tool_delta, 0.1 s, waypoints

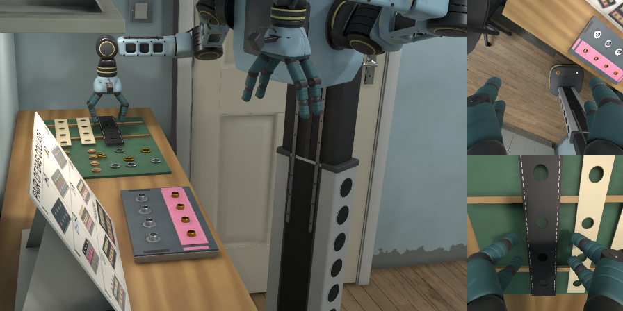R -364 576 1897, 0 100 -1, -96 0 -29, 65, tips 19 -41 131, 19 41 131, -19 41 131, -19 -40 131. L 99 284 1085, 0 100 0, -72 0 69, 112, tips 19 66 131, 19 -66 131, -19 -66 131, -19 66 131. Base. Camera 1494, 2 34 94, 100 -5 0

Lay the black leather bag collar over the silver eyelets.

R494496504501499500501t500499500i500500500m500500500r500499500 L500500500500500500500 B500500500
